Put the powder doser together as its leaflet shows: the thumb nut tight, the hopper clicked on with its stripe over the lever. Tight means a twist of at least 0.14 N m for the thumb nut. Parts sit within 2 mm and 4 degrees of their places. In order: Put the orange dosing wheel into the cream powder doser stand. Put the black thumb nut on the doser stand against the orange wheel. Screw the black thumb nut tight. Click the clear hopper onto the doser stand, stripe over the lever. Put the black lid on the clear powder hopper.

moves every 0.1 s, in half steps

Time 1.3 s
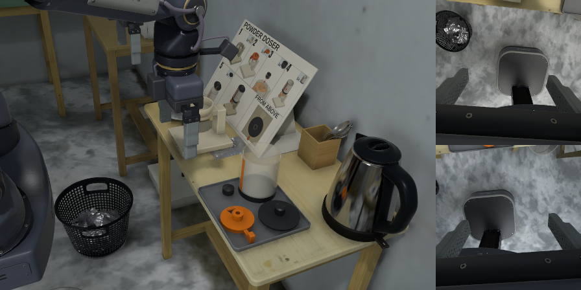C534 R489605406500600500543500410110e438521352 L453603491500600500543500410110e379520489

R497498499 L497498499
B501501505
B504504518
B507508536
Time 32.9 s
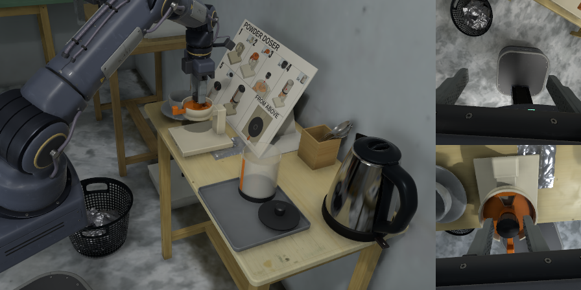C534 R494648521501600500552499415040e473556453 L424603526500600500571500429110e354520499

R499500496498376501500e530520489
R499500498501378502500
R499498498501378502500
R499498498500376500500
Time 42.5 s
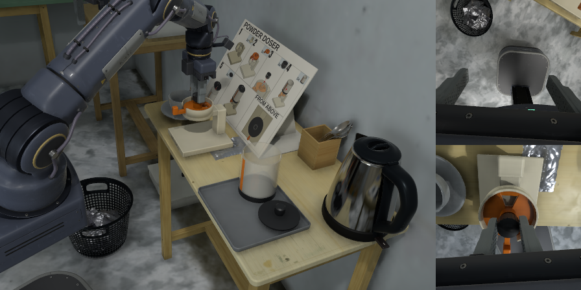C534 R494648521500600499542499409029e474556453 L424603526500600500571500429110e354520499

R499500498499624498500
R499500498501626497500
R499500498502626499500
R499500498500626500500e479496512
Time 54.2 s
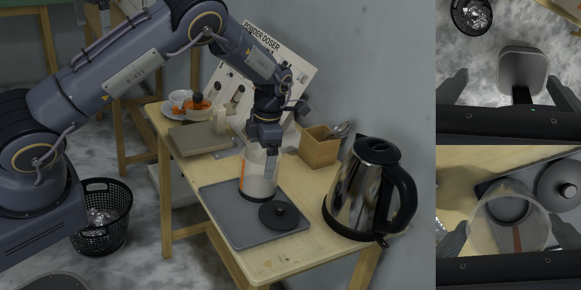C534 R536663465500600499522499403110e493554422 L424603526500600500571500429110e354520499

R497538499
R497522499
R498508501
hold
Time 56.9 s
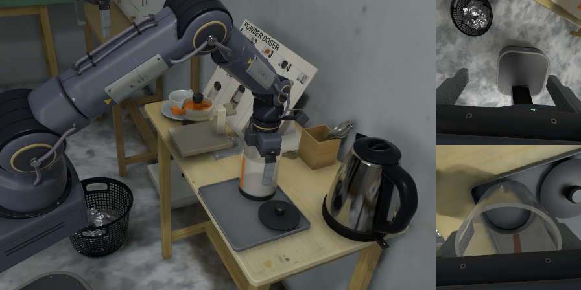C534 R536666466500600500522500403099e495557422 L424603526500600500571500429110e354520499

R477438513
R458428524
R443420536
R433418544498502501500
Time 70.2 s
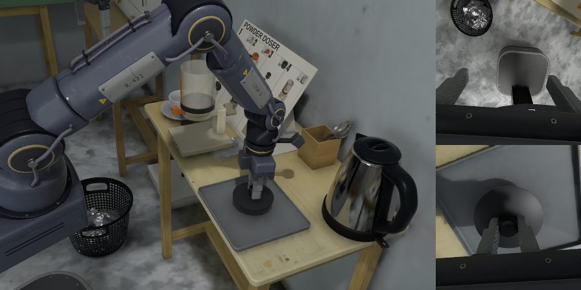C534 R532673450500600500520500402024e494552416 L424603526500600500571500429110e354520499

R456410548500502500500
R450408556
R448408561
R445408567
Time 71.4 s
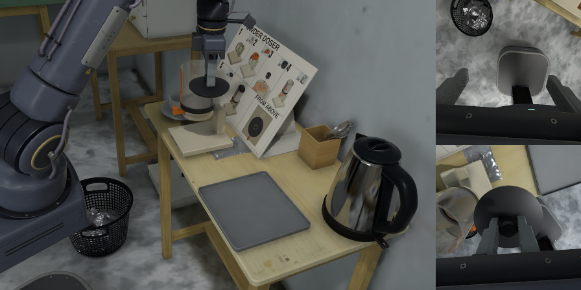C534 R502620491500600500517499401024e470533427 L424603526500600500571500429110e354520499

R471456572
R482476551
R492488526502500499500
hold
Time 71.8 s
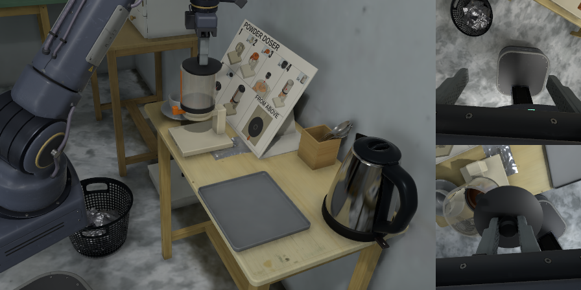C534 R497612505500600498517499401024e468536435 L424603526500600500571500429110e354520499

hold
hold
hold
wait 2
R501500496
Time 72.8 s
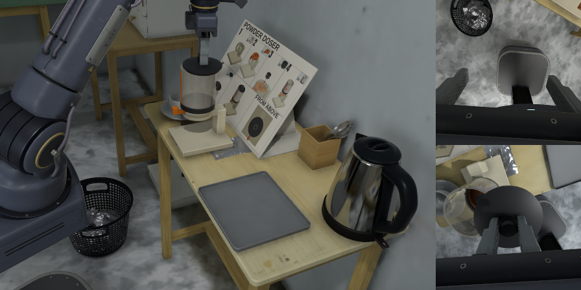C534 R497612506500600499517499401024e468536435 L424603526500600500571500429110e354520499

R489500546
R486506567
R487510569
R489516551
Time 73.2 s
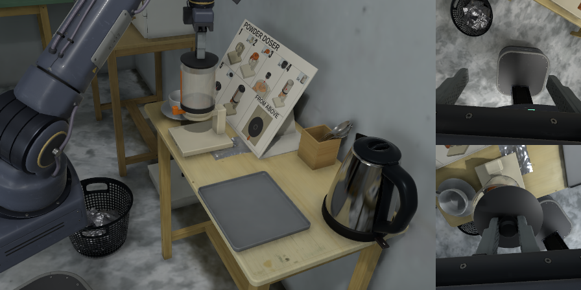C534 R494614519500600499517499401024e467543446 L424603526500600500571500429110e354520499

R494518525
R498520507
R498520501
R499522498
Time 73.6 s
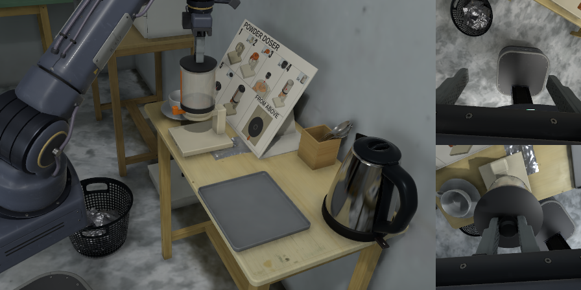C534 R494619522500600499517499401024e467546449 L424603526500600500571500429110e354520499

R499520498
R501512496
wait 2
R499500498
R499500498500500500521
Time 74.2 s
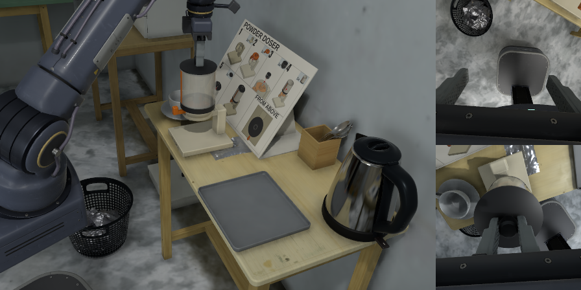C534 R494621521500600499517499401024e468547449 L424603526500600500571500429110e354520499

hold
hold
hold
hold
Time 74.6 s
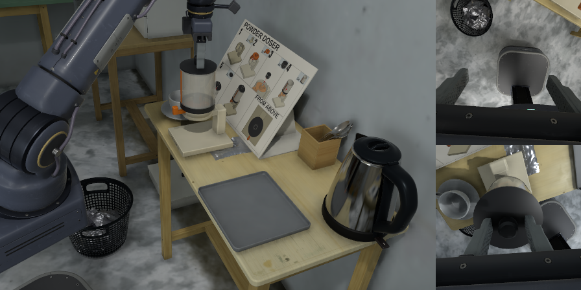C534 R494621521500600499517499401045e468547449 L424603526500600500571500429110e354520499

hold
R499494498
R499476498
R497454497
R489442483
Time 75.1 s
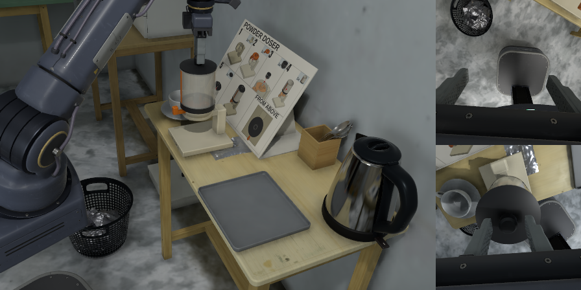C534 R494616521500600499517499401045e467546449 L424603526500600500571500429110e354520499

R479438465
R464444436
R452454415
R447468402
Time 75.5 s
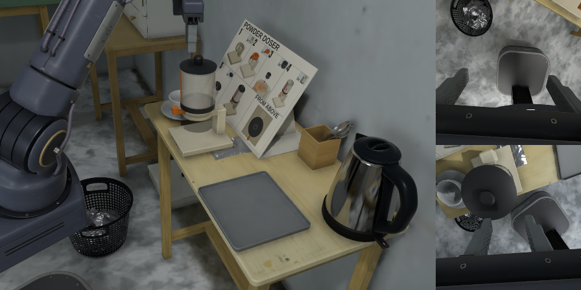C534 R487605510500600499517499401045e463534436 L424603526500600500571500429110e354520499

R449478406
R457486422
R470494447
R483498472
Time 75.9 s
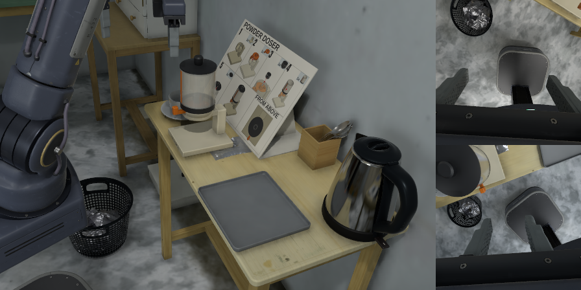C534 R479602494500600500517500401045e459525421 L424603526500600500571500429110e354520499

hold
hold
hold
hold
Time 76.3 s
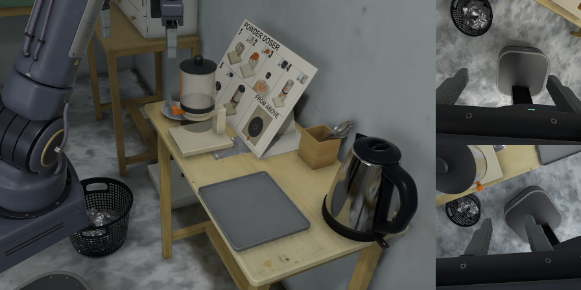C534 R478602493500600499517499401045e459525420 L424603526500600500571500429110e354520499

hold
hold
hold
hold
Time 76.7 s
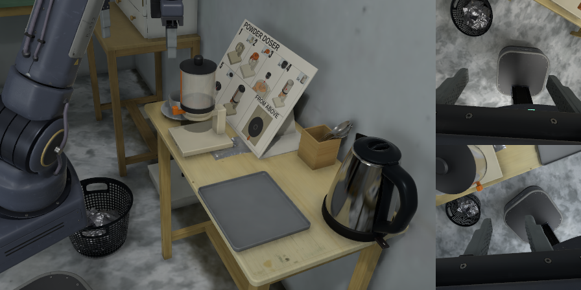C534 R478602493500600499517499401045e459525420 L424603526500600500571500429110e354520499

done
